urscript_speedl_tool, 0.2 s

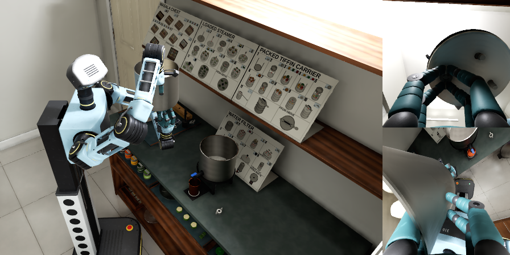R -116 704 1128, -1 96 29, 7 29 -96, 0, tips 19 -7 130, 19 6 130, -19 7 130, -19 -6 130. L -83 835 1192, 0 -100 0, -61 -1 79, 0, tips 19 7 130, 19 -7 130, -19 -8 130, -19 6 131. Base. Camera 1317, 3 62 78, 100 -5 0

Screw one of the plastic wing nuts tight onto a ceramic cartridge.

speedl(in_tool([0.000, 0.000, 0.000, 0.00, 0.00, 0.00]), a=5) # right
rq_move(255) # right
set_thumb([0.000, 0.000, 0.000]) # right
set_index([0.000, 0.000, 0.000]) # right
set_middle([0.000, 0.000, 0.000]) # right
set_ring([0.000, 0.000, 0.000]) # right
speedl(in_tool([0.002, 0.002, 0.009, 0.00, 0.01, 1.31]), a=5) # left
rq_move(255) # left
set_thumb([0.000, 0.000, 0.000]) # left
set_index([0.000, 0.000, 0.000]) # left
set_middle([0.000, 0.000, 0.000]) # left
set_ring([0.000, 0.000, 0.000]) # left
set_base([0.000, 0.000, 0.00])
